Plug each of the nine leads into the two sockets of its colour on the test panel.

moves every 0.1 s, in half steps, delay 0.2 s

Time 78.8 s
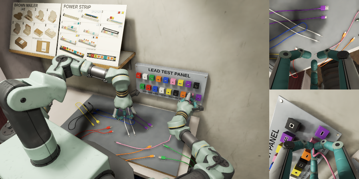C534 R571655451549493587503600507003t500491632i506504632m491505632e560646333 L479663425500600500592500461018t500517632i515492633m485491633e412592440

Rt500499500i501500500m499500500 L470534469500452500500
R498496501t500498500i502501500m498501500 L457546453500430500500
R494496499t500497500i503502500m497502500 L448558443500414500500
R492496490t500496500i504502500m496503501 L443562436500406500500
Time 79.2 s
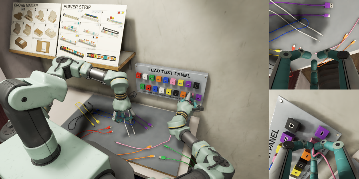C534 R571655451549493587503600507003t500490632i506504631m490505632e560646333 L478665423500600500596500471017t500517632i514492632m486492633e411594441

R485492474498496500500t500493500i508505501m493504502 L442564433500406500500
R480488454496492501500 L445564436500414500500
R470484434491488502500t500497501i504503501m498501501 L455554446500432500500
R464480416489486504500i501501500 L466542459500454500500
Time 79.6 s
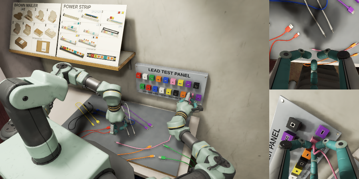C534 R570655450549493587503600506017t500483632i513508632m485508632e561646332 L468677413500600500597500525017t500517632i514492632m486491633e407603443

R455478401491488504500 L481524477500474500500
R450478388493492503500e535488418
R445480381495492503500e530494415
R445484374496488501500t500501500i499499500e530488406
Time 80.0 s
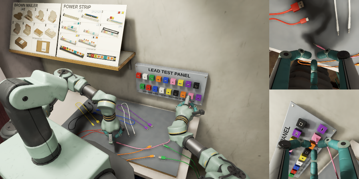C534 R564652437543499590501600501021t500482633i516510633m484509633e567643321 L463683406500600500587500549017t500517632i514492632m486491633e405612443

R448492371493478503500
R451498366489466502500
R457504367487454503500 L499498498
R460506372485450503500
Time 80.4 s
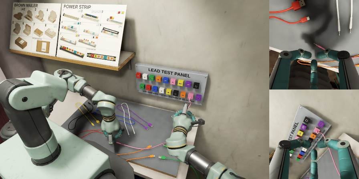C534 R556651417536502593499600498019t500482633i515509633m484509633e572642306 L463684406500600500587500550017t500517632i514492632m486491633e405612443

R467506394487456503500
R475506420489466504500
R484504453493478503500
hold
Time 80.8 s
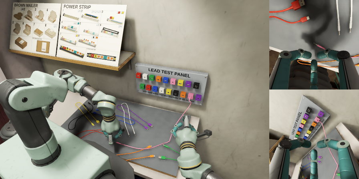C534 R550652398512510599499600490019t500483633i515509632m484509633e576633282 L463684406500600500587500549017t500517632i514492632m486491633e405612443

hold
hold
hold
L499508506
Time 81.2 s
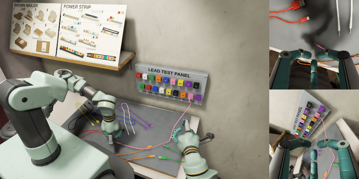C534 R548653394505512599499599488019t500483633i515509632m484509633e576629275 L463684406500600500587500549017t500517632i514492632m486491633e405612443

L499522514
L499540522500498500500
L500550527
L499552522500498498500
L499544514
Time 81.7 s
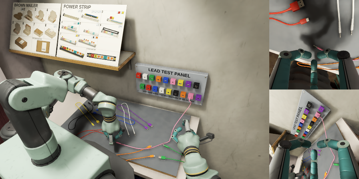C534 R548653394505512599499599488019t500483633i515509632m484509633e576629275 L463686407500600500587500549017t500517632i514492632m486491633e404614443

L499530506
L500518502
hold
L498504500
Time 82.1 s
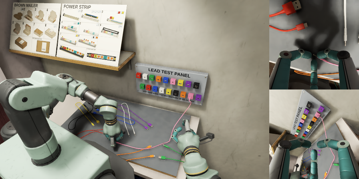C534 R548653394505512599499599488019t500483633i515509632m484509633e576629275 L463694411500600500586500550017t500517632i514492632m486491633e403619443

Lt500496500i497502500m503503500
Li496503500m504503500
Lt500496500
Lt500496500i496502500m504502500
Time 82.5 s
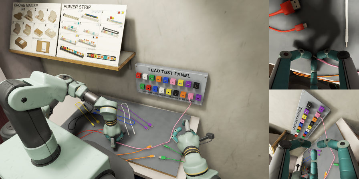C534 R548653394505512599499599488019t500483633i515509632m484509633e576629275 L464695411500600500586500550016t500516632i514492632m486492632e403619443

L498502500t500496501i496502501m504502501
Lt500496501i496502501
Lt500496500i496503500m504502500
Lt500495500i496503500m504503500
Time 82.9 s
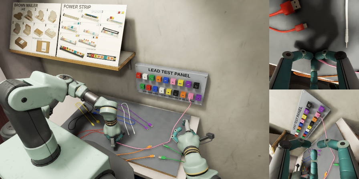C534 R548653394505512599499599488019t500483633i515509633m484509633e576629275 L464695411500600500586500550007t500511632i510494632m490494632e403619443

Lt500498500i500501500m504503500
Lt500499499i498502498m502502498
Lt500497497i495503496m504503496
hold
hold
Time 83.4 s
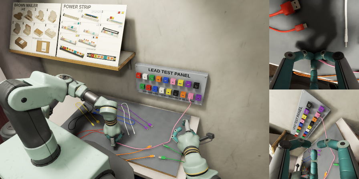C534 R548653394505512599499599488019t500483633i515509633m484509633e576629275 L464695411501600500586499550001t500508633i507495633m493495633e403619443

Li496503497
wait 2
L498500500
L499496498
L499486498
L502474499
L516458502500506500500
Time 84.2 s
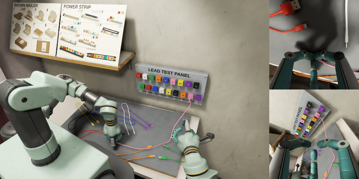C534 R548653394505512599499599488019t500483633i515509633m484509633e576629275 L464695411500600500586500550000t500508632i507496632m493495632e403619443

L532446503498514500500
L558436507499524498500
L576432509499534498500
L590432511499542498500
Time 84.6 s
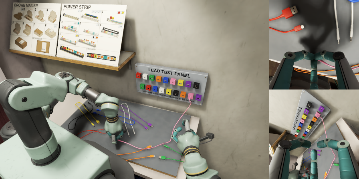C534 R548653394505512599499599488019t500483633i515509632m484509633e576629275 L467689411500600500588500547000t500508632i507496632m493495632e405616443

L594432509497548495500
L596434510497548495500
L598438510497550495500
L602448511497550497500
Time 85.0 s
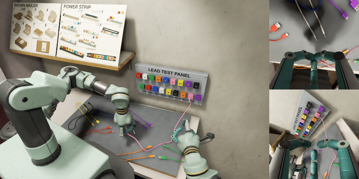C534 R548653394505512599499599488019t500483633i515509633m484509633e576629275 L481679413502600498597499526000t500508632i507496632m493495632e415608442

R494498499 L606458512497550497500
R487500503500498500500 L610470513497550497500
R473502508500496500500 L612476514497550495500
R450506519502492499500 L609482517495550495500
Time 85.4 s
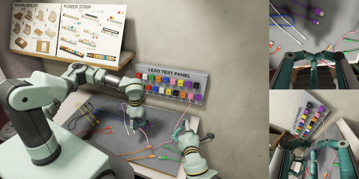C534 R548653394505512599499599488019t500483633i515509632m484509633e576629275 L495672415502600496600498502000t500508632i507496632m493495632e428602438

R430510529502488499500 L599484525495548497500
R411516537504484499500e498534571 L575488540497540497500
R400518541504482501500 L549492554499532498500
R398518540504482501500 L523494559499520498500
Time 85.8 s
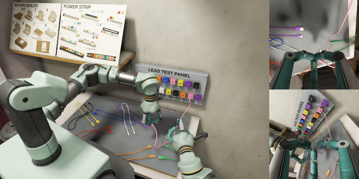C534 R541654397501511599500599489019t500483633i515509632m484509633e576632279 L515668418502600492596496472000t500508632i507496632m493495632e443600431

R403516537504484499500 L506498553
R421512531502486499500 L499498533
R442508521 L496498516
R466504513500494500500
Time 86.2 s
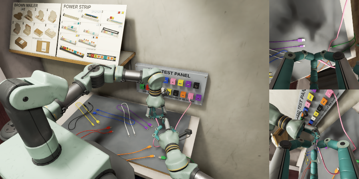C534 R525657404491509599501600491019t500483633i515509632m484509633e575638291 L520668427501600491592495462000t500508632i507496632m493495632e449600428

hold
hold
R496498499
R496496499
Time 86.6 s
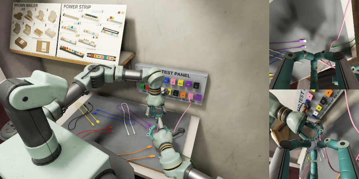C534 R520659406488509599501600491019t500483633i515509633m484509633e574641297 L520668428501600491592495462000t500508632i507496632m493495632e449600428

hold
R498496508498500500500
R499498522492500498500
R502500544484502496500
R502504564476502497500
R502512570476502497500
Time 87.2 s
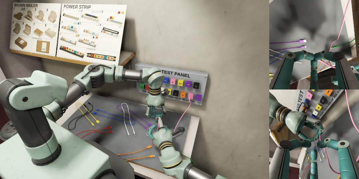C534 R520659407488511599501599489019t500483633i515509632m484509633e574640298 L520668428501600491592495462000t500508632i507496632m493495632e449600428

R500524564482502498500
R497532551488502497500
R495530538
R495522530
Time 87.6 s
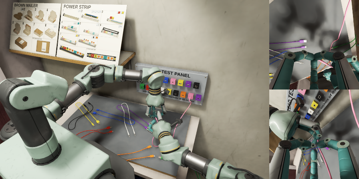C534 R521662418489522597503598478019t500483633i515509633m484509633e574635309 L520668429501600491592495462000t500508632i507496632m493495632e449600428

R495514521
R497506514
R496502507
hold
